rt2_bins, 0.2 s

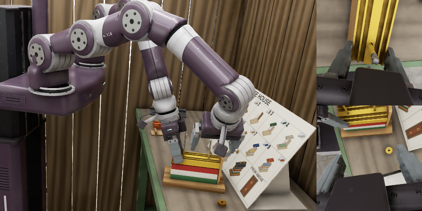R 543 -286 202, -6 58 -81, 99 11 0, 94. L 458 -143 93, 34 1 -94, 1 -100 0, 57. Base. Camera 440 -1078 555, -6 95 -31, 99 10 9

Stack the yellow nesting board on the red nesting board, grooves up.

0 128 128 128 128 128 128 0 128 128 126 128 128 128 126 128 128 128
